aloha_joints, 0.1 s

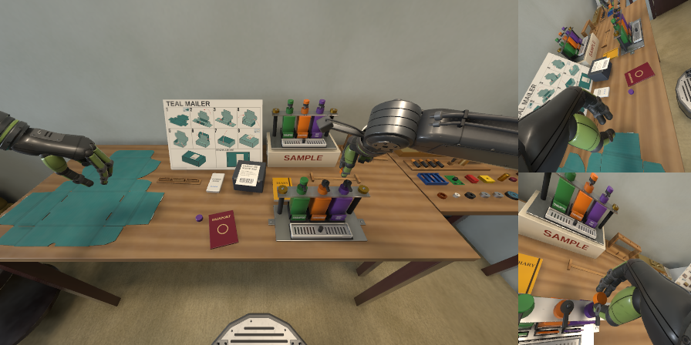R joints 118 55 -107 122 67 -87 90, 470 -244 211, 4 -2 -100, 92 -40 5, 16, tips 15 29 125, 24 60 125, 6 60 125, -10 42 56, -22 42 51. L joints 96 85 -76 96 121 -85 -47, 399 398 238, 0 0 -100, -47 88 0, 14, tips 15 -32 124, 23 -61 126, 7 -61 125, -10 -40 66, -21 -39 59. Torso joints 363. Base. Head 0 43. Camera 104 1 537, 73 0 -68, 0 -100 0
[1.683, 1.475, -1.327, 1.667, 2.104, -1.482, -0.813, 0.14, 0.015, -0.032, 0.124, 0.023, -0.061, 0.126, 0.007, -0.061, 0.125, -0.010, -0.040, 0.066, -0.021, -0.039, 0.059, 2.068, 0.966, -1.868, 2.137, 1.175, -1.511, 1.570, 0.17, 0.015, 0.029, 0.125, 0.024, 0.060, 0.125, 0.006, 0.060, 0.125, -0.010, 0.042, 0.056, -0.022, 0.042, 0.051, 0.363, 0.000, 0.000, 0.000, 0.000, 0.749]

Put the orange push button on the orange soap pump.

[1.683, 1.475, -1.327, 1.668, 2.104, -1.482, -0.812, 0.14, 0.015, -0.032, 0.124, 0.023, -0.062, 0.125, 0.006, -0.061, 0.124, -0.010, -0.040, 0.066, -0.021, -0.039, 0.059, 2.047, 0.866, -1.834, 2.156, 1.203, -1.550, 1.669, 0.01, 0.016, 0.045, 0.120, 0.023, 0.053, 0.124, 0.006, 0.053, 0.122, -0.011, 0.042, 0.057, -0.022, 0.042, 0.051, 0.362, 0.000, 0.000, 0.000, 0.002, 0.749]
